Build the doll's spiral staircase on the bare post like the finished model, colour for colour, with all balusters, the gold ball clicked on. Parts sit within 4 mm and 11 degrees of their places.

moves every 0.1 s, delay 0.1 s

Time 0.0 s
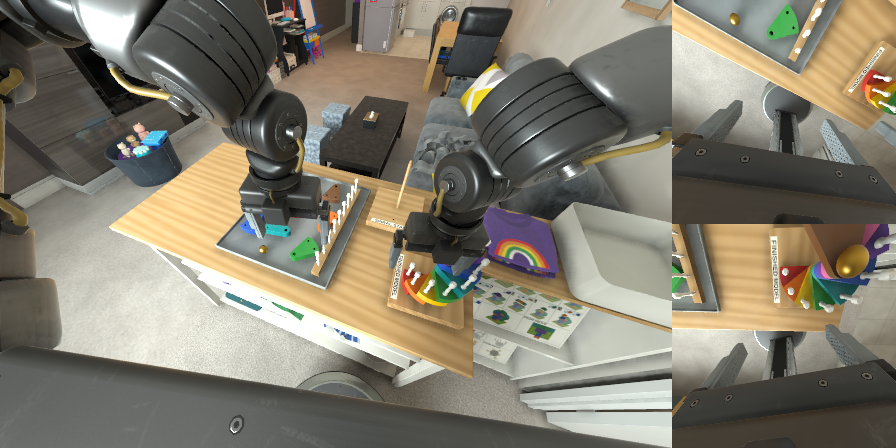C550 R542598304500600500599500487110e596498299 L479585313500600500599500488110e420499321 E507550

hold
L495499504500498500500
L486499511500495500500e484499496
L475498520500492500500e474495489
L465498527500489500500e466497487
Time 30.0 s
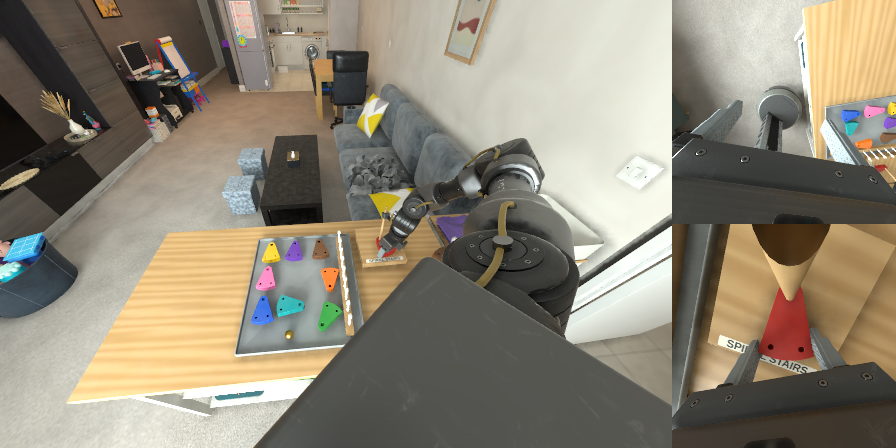C545 R550681391487598516577500564068e593566358 L376585247500600500532500595110e371501187 E455545

R499499500
hold
hold
hold
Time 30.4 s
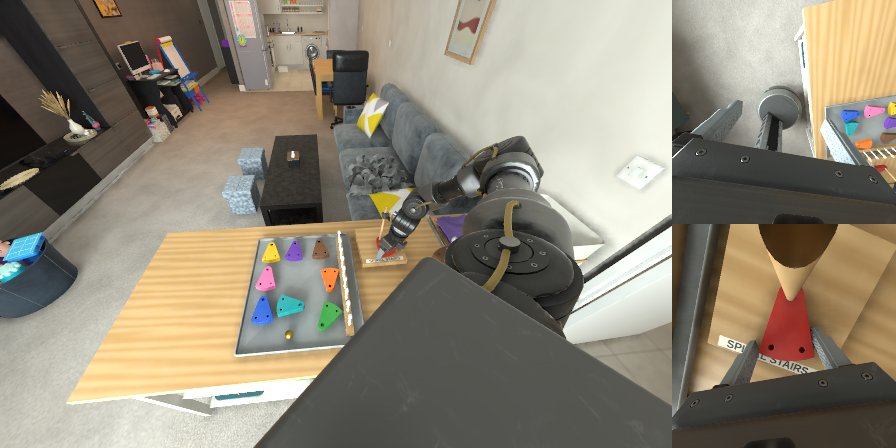C545 R550682391487598516577500564074e593565358 L376585247500600500532500595110e371501186 E455545

hold
hold
R500486500
R500470500
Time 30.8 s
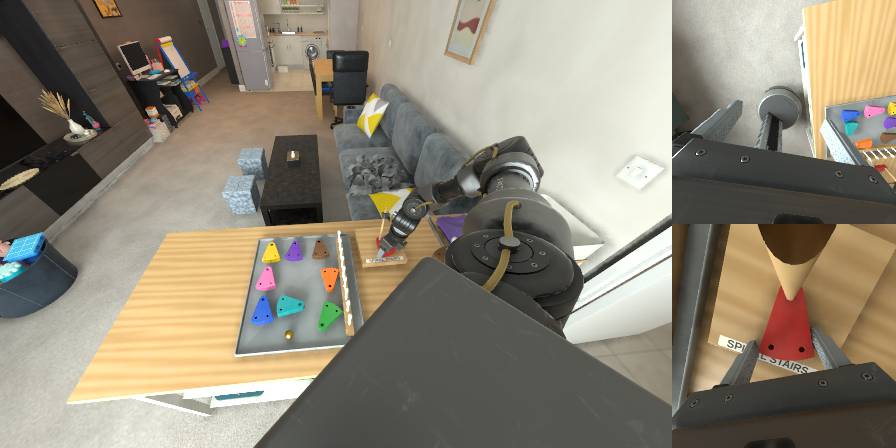C545 R550681391487598516577500564074e593565358 L376585247500600500532500595110e371501186 E455545

R496453501
R493444501
R491437502
R490434503
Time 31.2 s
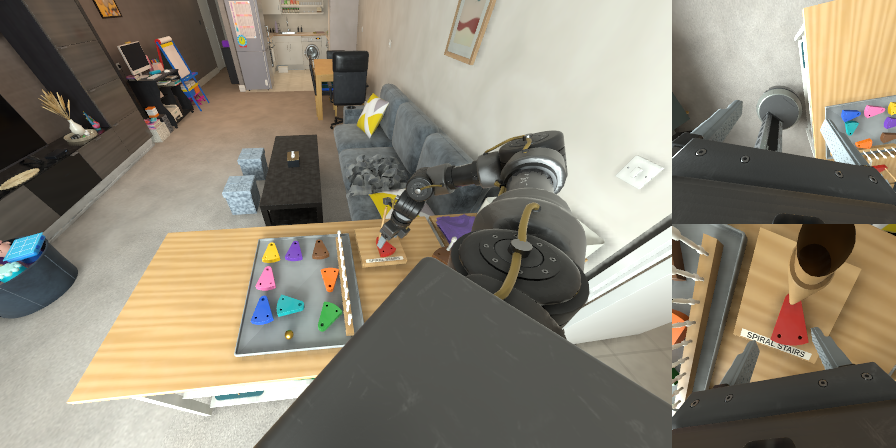C545 R548662391486598517577500564074e600559354 L376585247500600500532500595110e371501187 E455545

R489433504499501499500
R487435505499501499460
R478443507499501499460
R466456510499501499460
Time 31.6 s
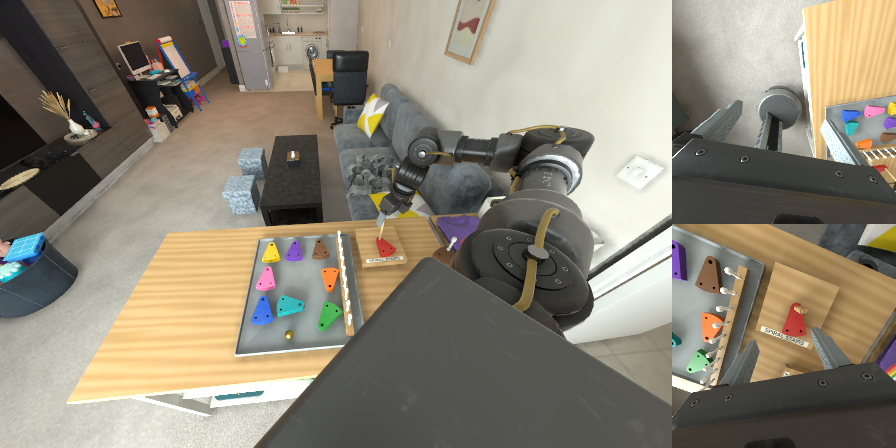C545 R544635393487598517578500563074e604555351 L376585247500600500532500595110e371501187 E455545

R452478514499502499461
R445501517499502499500e449494532 Le500500500
R449528516498502499500
R458546514
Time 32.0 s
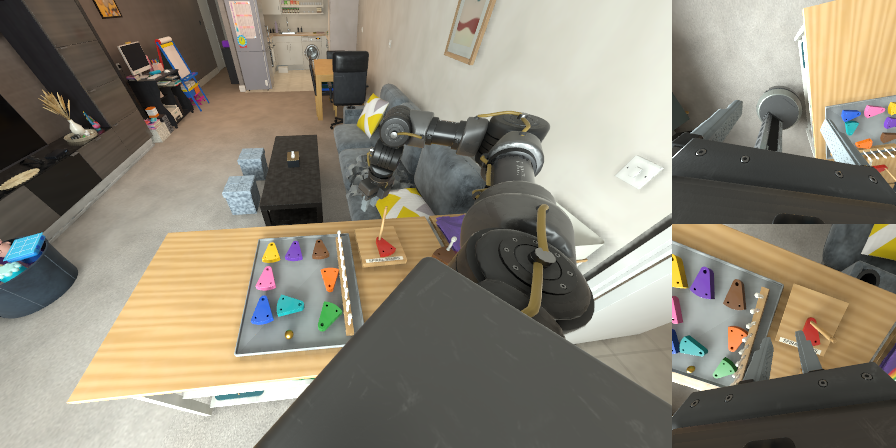C545 R525629399488598515579500561032e589553362 L376585247500600500532500595110e371501187 E455545

R465556510
R468556509500501500500
R471550509
R474543508500501500500
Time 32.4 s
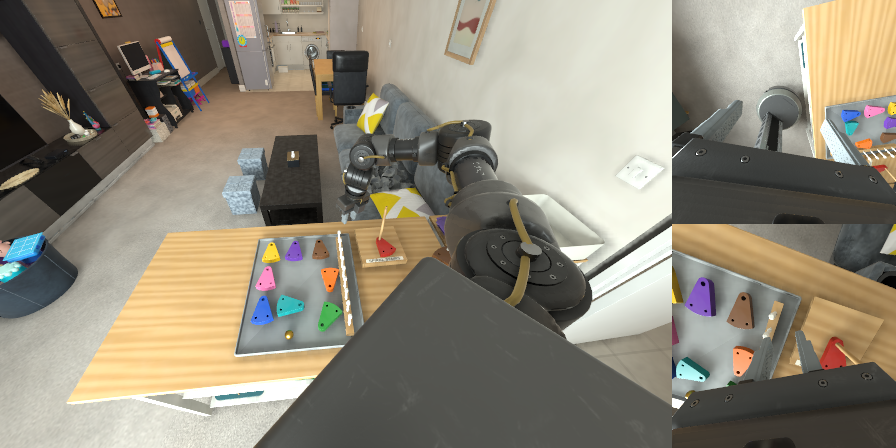C545 R510650403489598514580500560032e570559369 L376585247500600500532500595110e371501186 E455545

R481530505e474513505
R489519503
R496508502
hold
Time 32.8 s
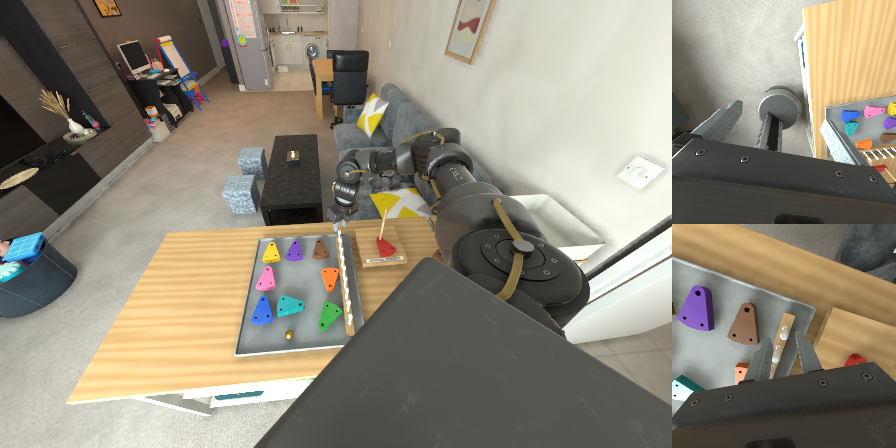C545 R503662406490599514581500559032e560565372 L376585247500600500532500595110e372501186 E455545

hold
hold
hold
R499507500
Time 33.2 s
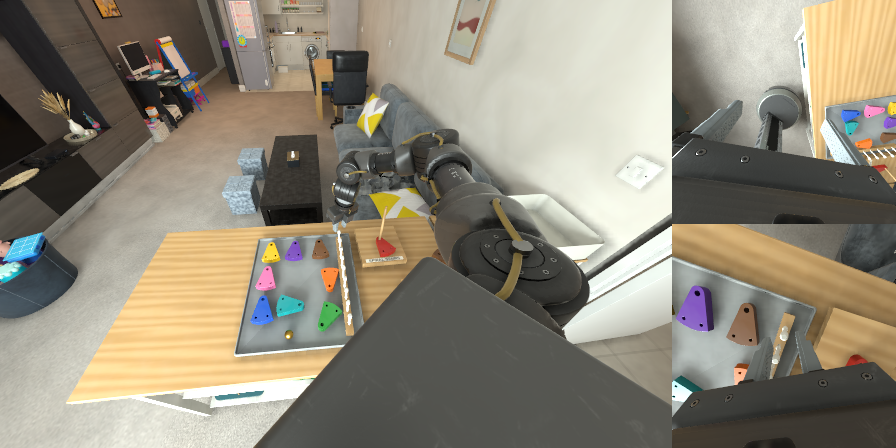C545 R503662406489598514581500559032e559565372 L376585247500600500532500595110e371501186 E455545

R500514501
R501518501
R501516501
R500513500
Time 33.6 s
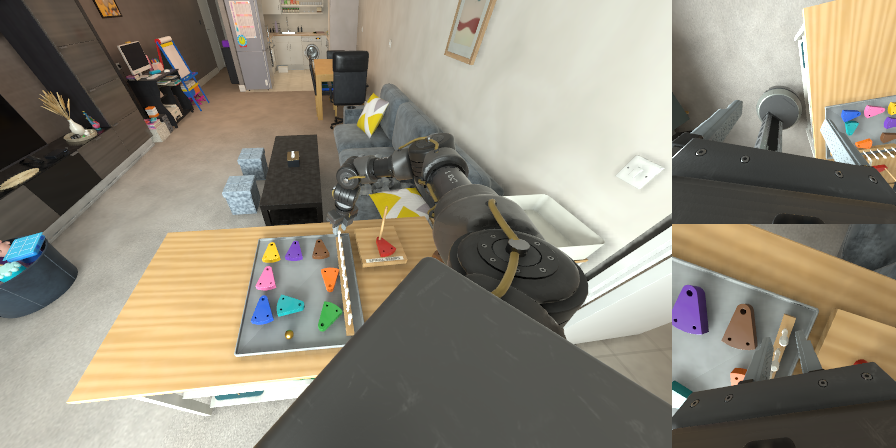C545 R503668406490598514581500559032e557569371 L376585247500600500532500595110e371501186 E455545

R499509499
R500505499
hold
hold
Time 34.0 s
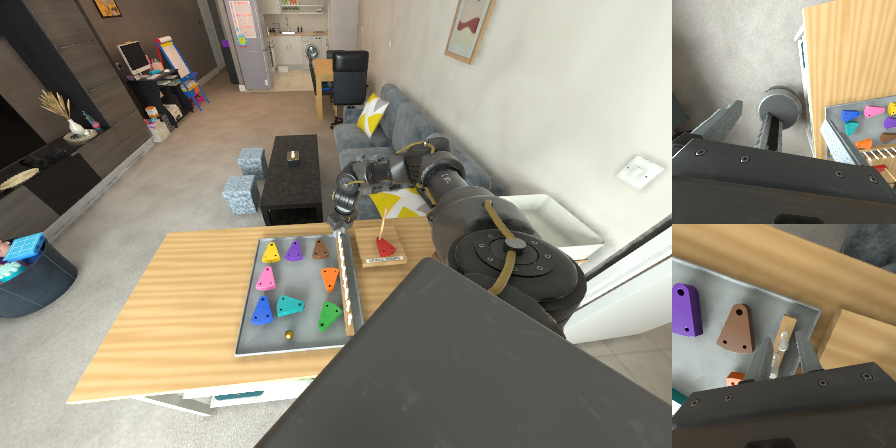C545 R503671406490598514580500559032e556570371 L376585247500600500532500595110e371501187 E455545

R500500500500500500468
hold
hold
hold
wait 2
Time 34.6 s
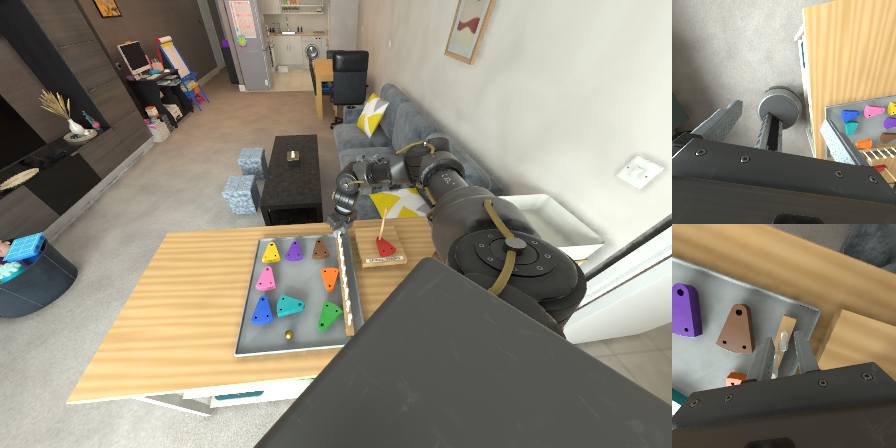C545 R503671406490598514580500559021e556570371 L376585247500600500532500595110e371501186 E455545

hold
hold
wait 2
R500485500
R504470499500501500500
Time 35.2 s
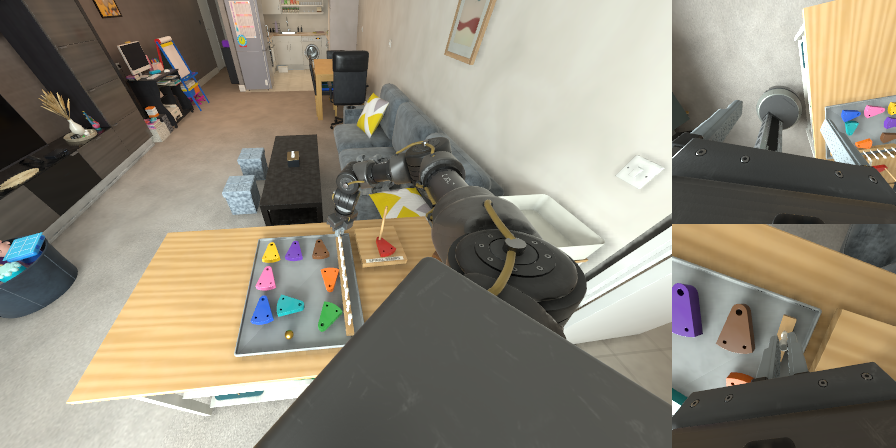C545 R503671406490598514580500559011e556570371 L376585247500600500532500595110e371501186 E455545

R519460493500507500500
R537459486500513500500
R549460481500516500500e552477487
R555465479499518500500
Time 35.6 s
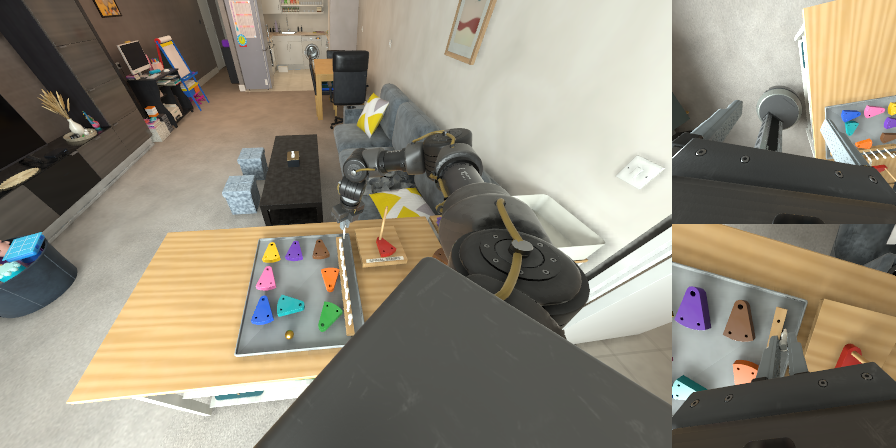C545 R510657403491598515585500552011e568563370 L376585247500600500532500595110e372501186 E455545

R559483477499520500500
R561501477499521499500
R554516479499518499500
R542522484500514500500
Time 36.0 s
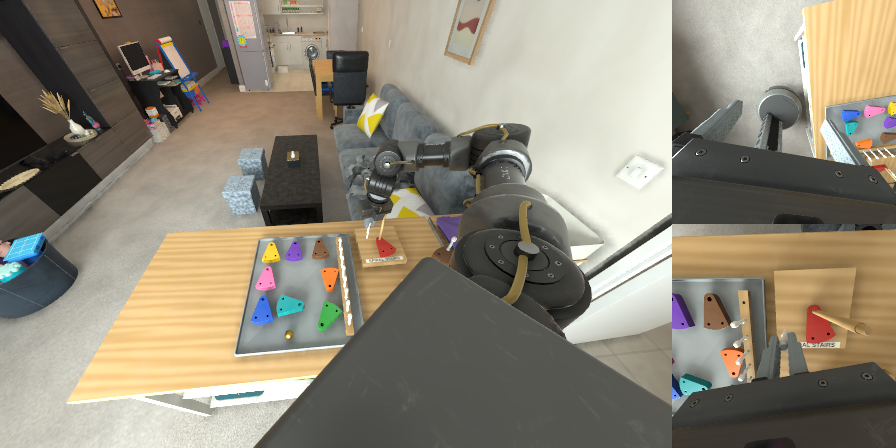C545 R533649395495598517596500527011e589558362 L376585247500600500532500595110e371501187 E455545

R528520489500510500500
R517513493500506500500
R508506497500503500500
R502502499
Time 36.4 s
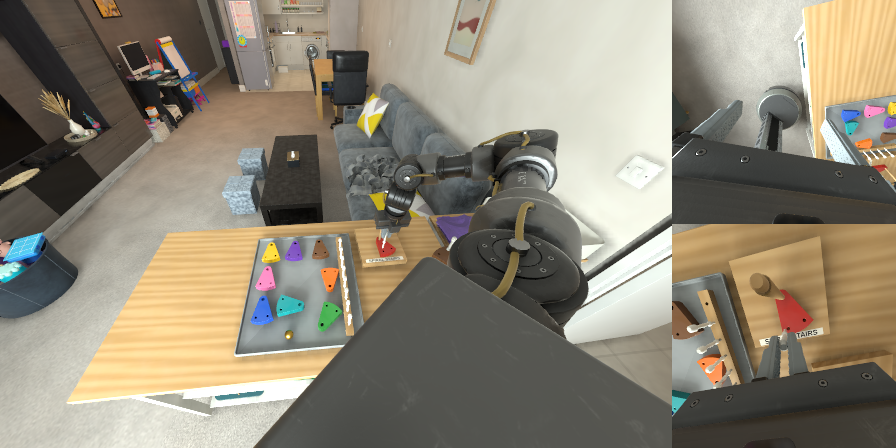C545 R546656389498598517599500512011e597559356 L376585247500600500532500595110e371501186 E455545

hold
hold
hold
R500501500
R500503500
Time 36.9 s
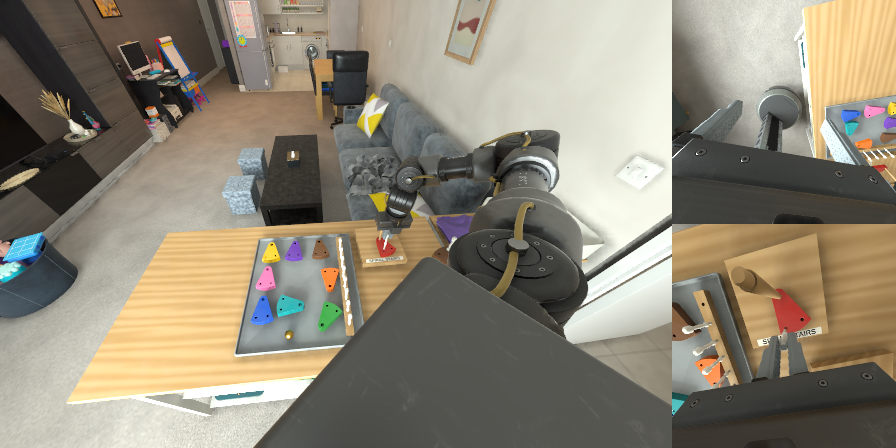C545 R547657389498598518599500511011e597559356 L376585247500600500532500595110e371501186 E455545

R500505500
R500506500
R500506500
R501505499
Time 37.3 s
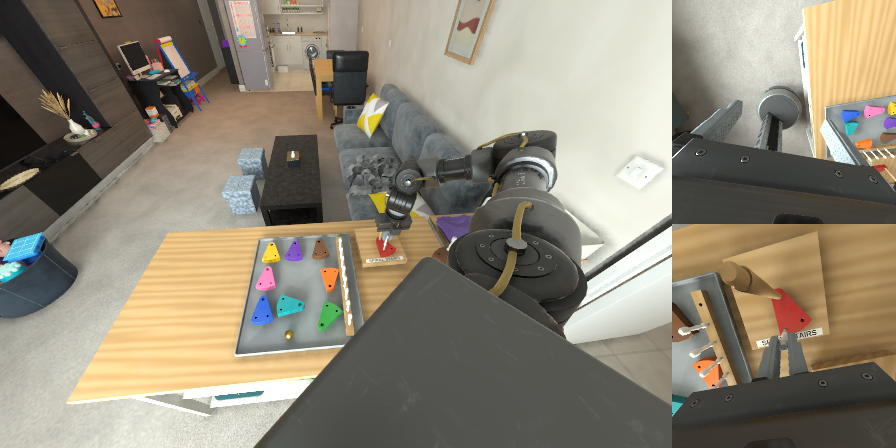C545 R547659389498598518599500511011e597559356 L376585247500600500532500595110e371501187 E455545

R501505499
R500506499
R500506500
R500505500
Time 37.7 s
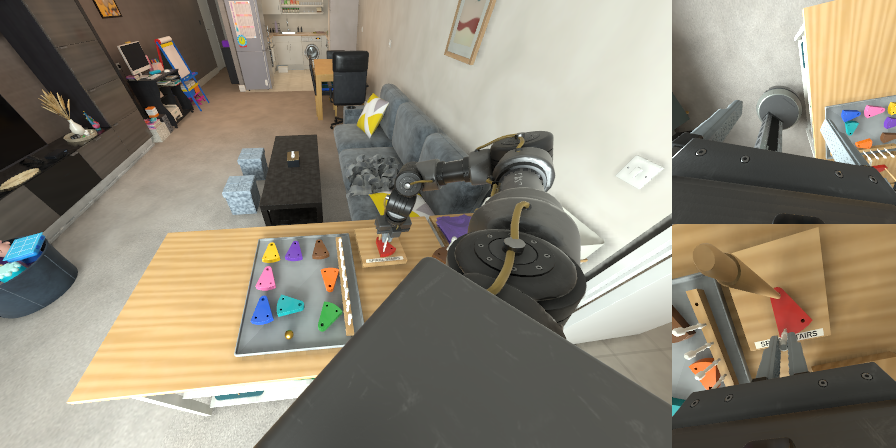C545 R547661389498598518599500511011e596560357 L376585247500600500532500595110e371501187 E455545

R500505500
R500506500
R501506500
R500505500
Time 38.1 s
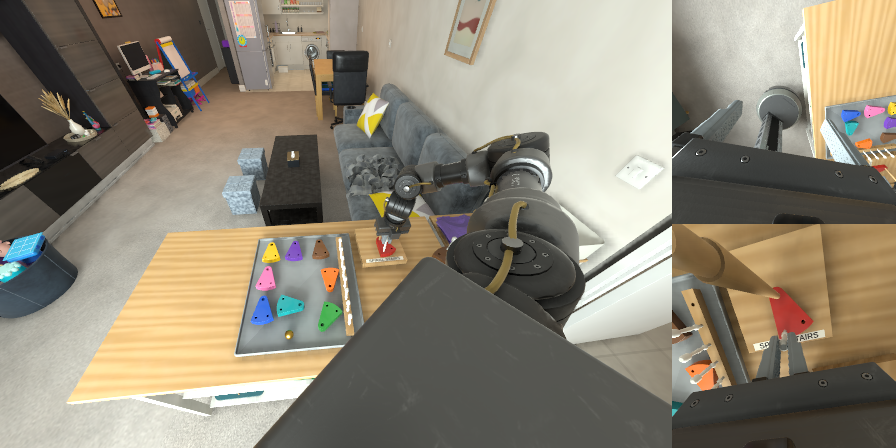C545 R547664389498598518599500511011e596561357 L376585247500600500532500595110e371501187 E455545

R500505500
R500505500
R500506499
R500506499
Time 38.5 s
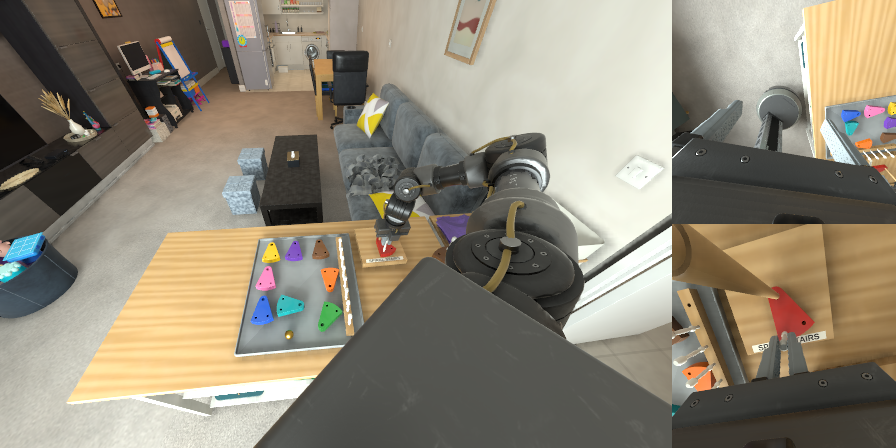C545 R548666389498598518599500511011e595561357 L376585247500600500532500595110e371501187 E455545

R500505500
R500505500
R500504500
hold
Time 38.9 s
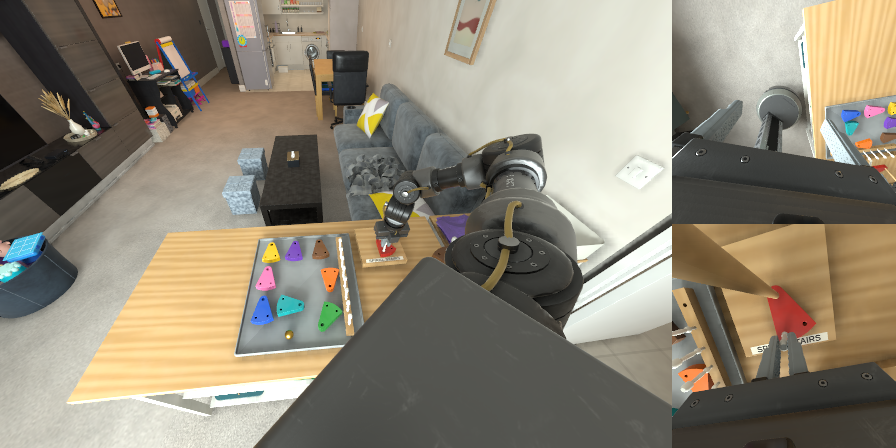C545 R547668389498598518599500511011e594562358 L376585247500600500532500595110e371501187 E455545

R500500500500500500518
hold
hold
hold
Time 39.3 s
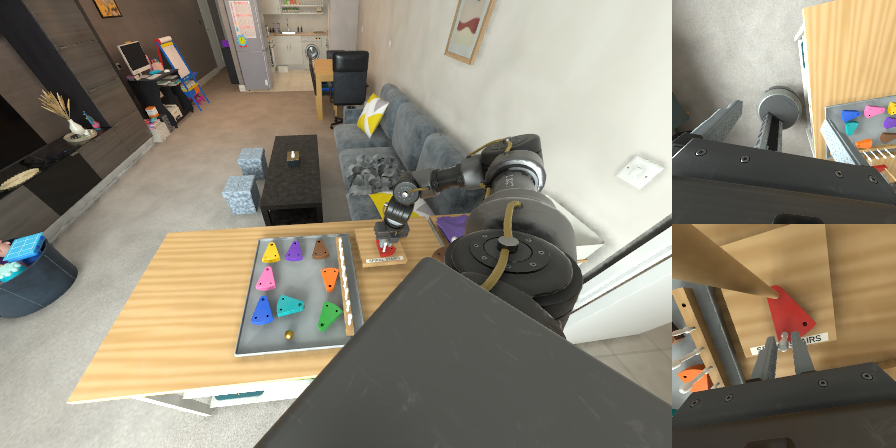C545 R547668389498598518599500511028e594562358 L376585247500600500532500595110e371501187 E455545

hold
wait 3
R500486500
R499471499500497500500
R493458497500485500500
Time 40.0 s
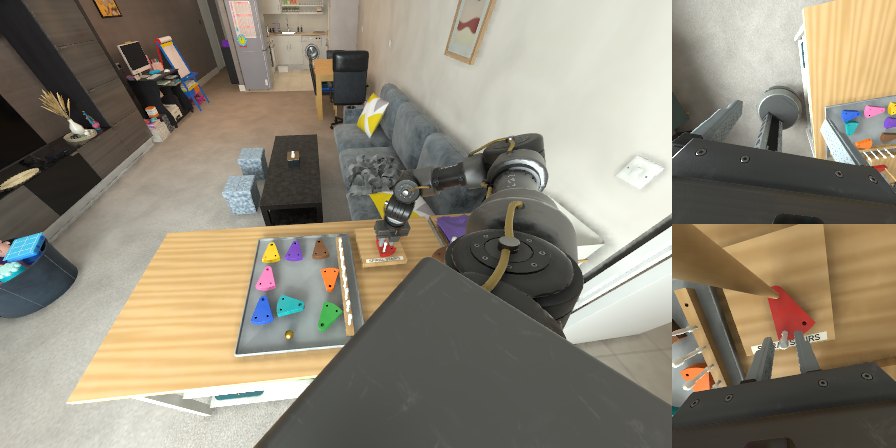C545 R548665389498598518599500511029e595562357 L376585247500600500532500595110e371501186 E455545

R487452493500471500500
R482445492500460500500
R480442490500454500536
R479454490500451499500
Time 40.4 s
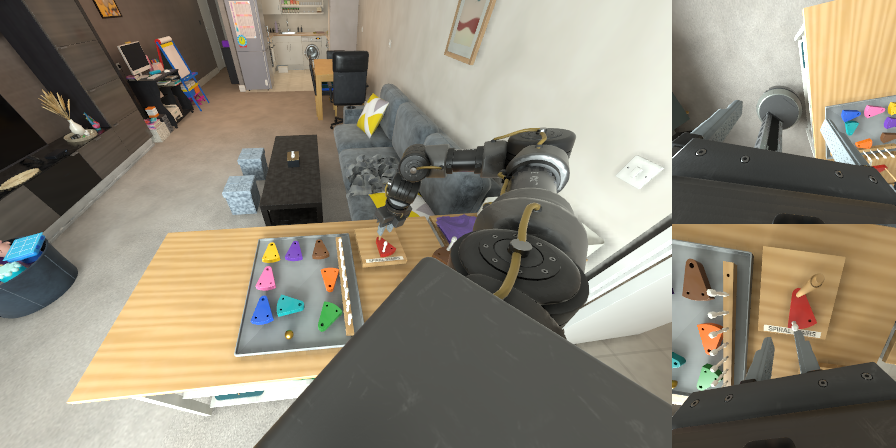C545 R542644387491598515586500552029e600557354 L376585247500600500532500595110e371501187 E455545

R478470489500450499540
R477489489499449499540
R477503488499448500540
R478511488500448500533e484500513
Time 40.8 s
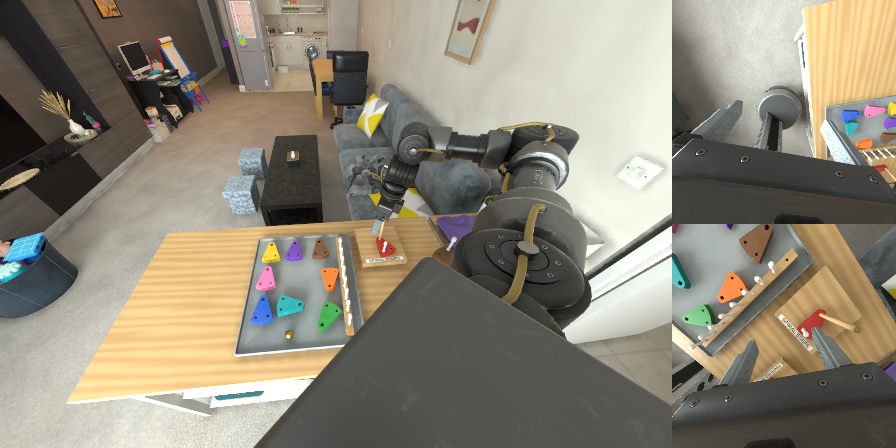C545 R533634382484599505531500595082e599555355 L376585247500600500532500595110e371501187 E455545

R479514488500448500500e480500514
R479514488500448500500e476501514
R480514487500448500500e473504516
R480514488500447500500e469503517
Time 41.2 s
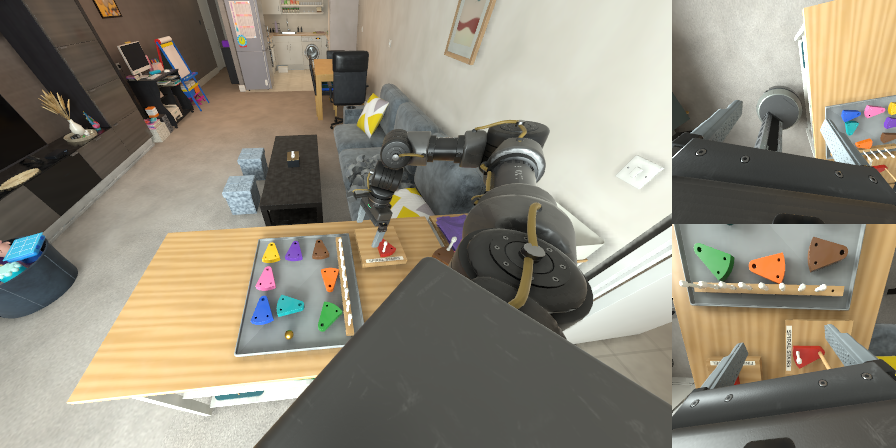C545 R524640377484599493458500591108e591556360 L376585247500600500532500595110e371501187 E455545

R481514489500447500500
R481514490500448500500
R481514490500448500500
R480514491500448500500e458498514
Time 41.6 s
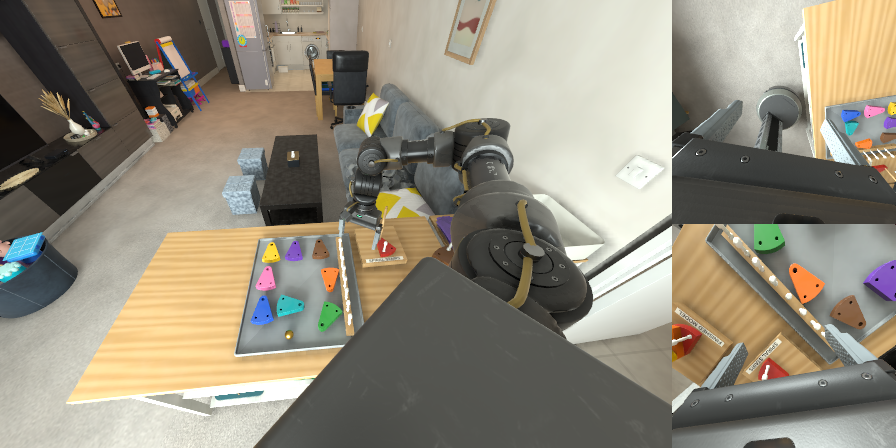C545 R516645372494598484408500538108e578557367 L376585247500600500532500595110e371501186 E455545

R480514491500447500500e456495512
R480514492501447501500e456492511
R481515492500448500500e455495508
R481514493500448500500e456499506
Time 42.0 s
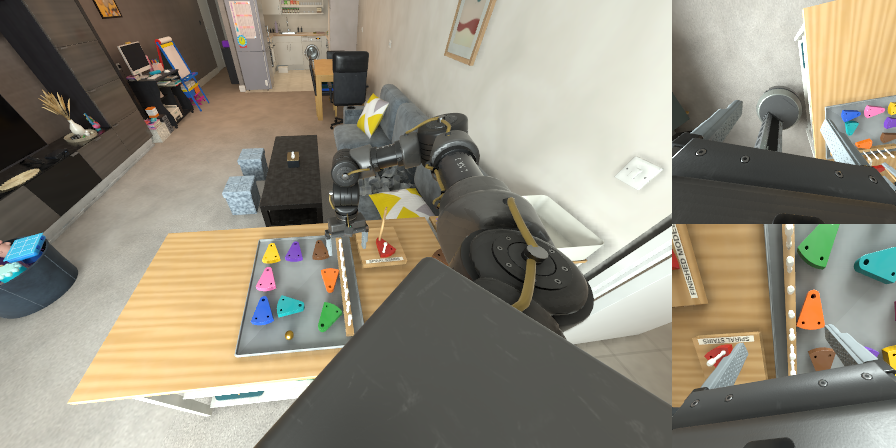C545 R509652369506598484406500465108e560556372 L376585247500600500532500595110e371501187 E455545

R480513493500448500500e456500504
R480515492500447500500
R480515492500448500500
R481522491500450501500
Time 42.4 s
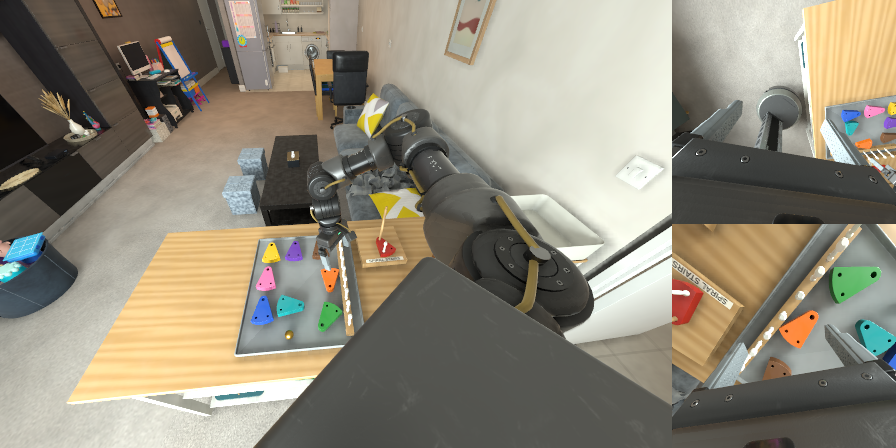C545 R500658366516598492454500411108e542556374 L376585247500600500532500595110e371501187 E455545

R484531490500454501500
R488536491500463500500
R490536493500471500500
R493527495500481501500
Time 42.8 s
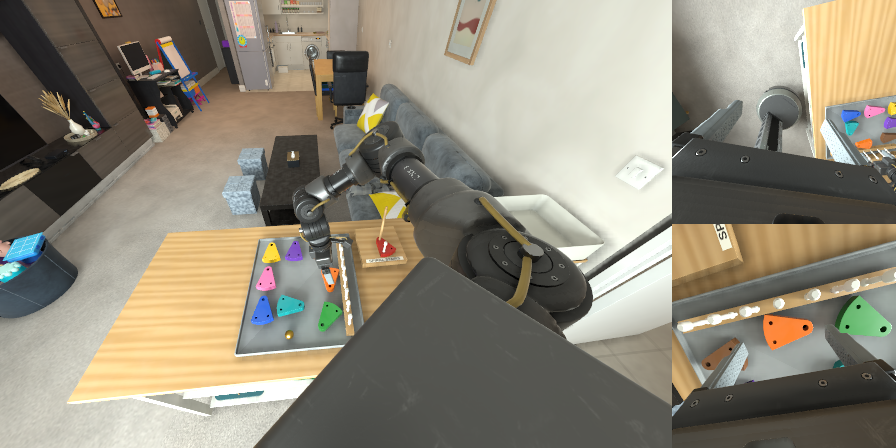C545 R494670362518598502513500401108e529562373 L376585247500600500532500595110e371501187 E455545

R496517497500489501500
R499507498500495500500
R500502499
hold
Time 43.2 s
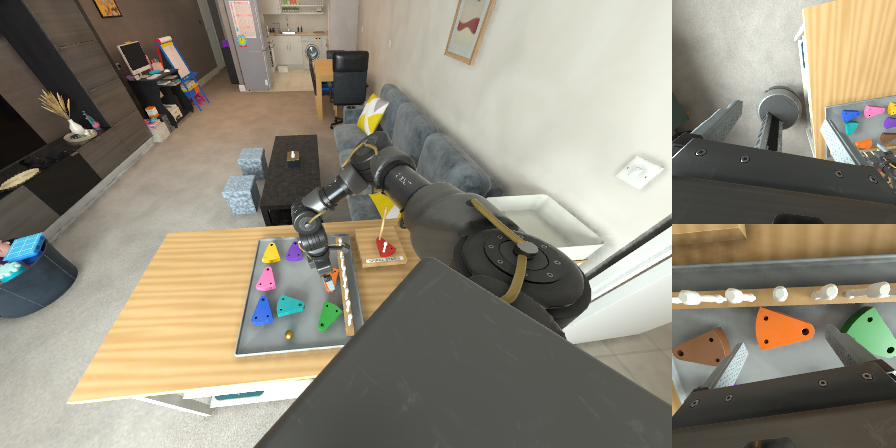C545 R493677361517598504527499404108e524568371 L376585247500600500532500595110e371501187 E455545

hold
hold
R500510500
R500519499
R501521499
